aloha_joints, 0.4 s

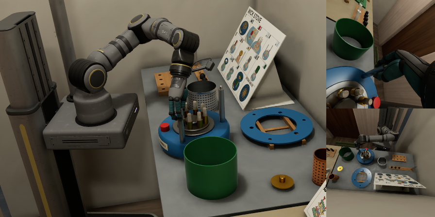R joints -53 69 -101 111 38 69 54, 388 -186 148, 1 0 -100, -35 -94 0, 11, tips 12 27 104, 20 51 106, 5 51 105. Torso joints 487. Base. Camera 541 -1245 734, -17 87 -46, 99 13 -10
[-0.921, 1.212, -1.770, 1.933, 0.656, 1.210, 0.950, 0.14, 0.012, 0.027, 0.104, 0.020, 0.051, 0.106, 0.005, 0.051, 0.105, 0.487, 0.000, 0.000, 0.000]

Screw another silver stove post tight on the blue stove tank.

[-0.671, 1.306, -1.745, 1.646, 0.656, 1.639, 1.417, 0.00, 0.014, 0.045, 0.098, 0.018, 0.040, 0.102, 0.005, 0.042, 0.102, 0.486, 0.000, 0.000, 0.000]
